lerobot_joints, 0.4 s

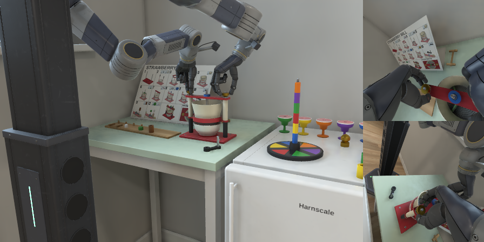R joints 9 73 -67 21 95 -100 -118, 570 -129 1038, 0 0 -100, -63 78 0, 28, tips 15 25 125, 24 69 126, 6 68 126, -10 40 66, -22 39 59. L joints -59 52 54 67 -68 -76 50, 573 27 1037, 0 0 -100, -78 -63 0, 28, tips 15 -25 125, 24 -68 126, 7 -68 126, -10 -40 66, -22 -39 60. Torso joints 752. Base. Camera -564 -655 1218, 82 53 -23, 53 -85 -3
{"right_j1.pos": 9.4, "right_j2.pos": 73.3, "right_j3.pos": -66.8, "right_j4.pos": 21.1, "right_j5.pos": 94.7, "right_j6.pos": -100.4, "right_j7.pos": -118.3, "right_grip.pos": 29, "right_thumb_x.pos": 15.4, "right_thumb_y.pos": 25.3, "right_thumb_z.pos": 124.6, "right_index_x.pos": 23.7, "right_index_y.pos": 68.6, "right_index_z.pos": 125.8, "right_middle_x.pos": 6.0, "right_middle_y.pos": 68.0, "right_middle_z.pos": 125.5, "right_ring_x.pos": -10.1, "right_ring_y.pos": 40.2, "right_ring_z.pos": 65.8, "right_little_x.pos": -21.5, "right_little_y.pos": 38.5, "right_little_z.pos": 59.4, "left_j1.pos": -59.5, "left_j2.pos": 51.6, "left_j3.pos": 54.4, "left_j4.pos": 67.1, "left_j5.pos": -68.3, "left_j6.pos": -75.7, "left_j7.pos": 50.0, "left_grip.pos": 29, "left_thumb_x.pos": 15.0, "left_thumb_y.pos": -24.9, "left_thumb_z.pos": 124.6, "left_index_x.pos": 24.1, "left_index_y.pos": -68.1, "left_index_z.pos": 125.8, "left_middle_x.pos": 6.8, "left_middle_y.pos": -68.2, "left_middle_z.pos": 125.6, "left_ring_x.pos": -9.8, "left_ring_y.pos": -40.3, "left_ring_z.pos": 66.2, "left_little_x.pos": -21.7, "left_little_y.pos": -39.0, "left_little_z.pos": 59.8, "t1.pos": 752.2, "forward.pos": 0.0, "left.pos": 0.0, "turn_left.pos": 0.0}

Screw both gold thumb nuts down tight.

{"right_j1.pos": 9.3, "right_j2.pos": 73.2, "right_j3.pos": -66.8, "right_j4.pos": 20.8, "right_j5.pos": 94.6, "right_j6.pos": -100.3, "right_j7.pos": -118.5, "right_grip.pos": 26, "right_thumb_x.pos": 15.4, "right_thumb_y.pos": 27.3, "right_thumb_z.pos": 124.5, "right_index_x.pos": 23.7, "right_index_y.pos": 65.6, "right_index_z.pos": 125.8, "right_middle_x.pos": 6.0, "right_middle_y.pos": 66.0, "right_middle_z.pos": 125.6, "right_ring_x.pos": -10.2, "right_ring_y.pos": 40.1, "right_ring_z.pos": 65.8, "right_little_x.pos": -21.2, "right_little_y.pos": 38.6, "right_little_z.pos": 59.5, "left_j1.pos": -59.5, "left_j2.pos": 51.6, "left_j3.pos": 54.4, "left_j4.pos": 67.4, "left_j5.pos": -68.0, "left_j6.pos": -75.6, "left_j7.pos": 49.3, "left_grip.pos": 25, "left_thumb_x.pos": 15.0, "left_thumb_y.pos": -27.9, "left_thumb_z.pos": 124.6, "left_index_x.pos": 24.1, "left_index_y.pos": -65.1, "left_index_z.pos": 125.8, "left_middle_x.pos": 6.8, "left_middle_y.pos": -65.2, "left_middle_z.pos": 125.6, "left_ring_x.pos": -9.8, "left_ring_y.pos": -40.4, "left_ring_z.pos": 66.2, "left_little_x.pos": -21.4, "left_little_y.pos": -39.1, "left_little_z.pos": 59.4, "t1.pos": 752.1, "forward.pos": 0.2, "left.pos": 0.0, "turn_left.pos": 0.0}
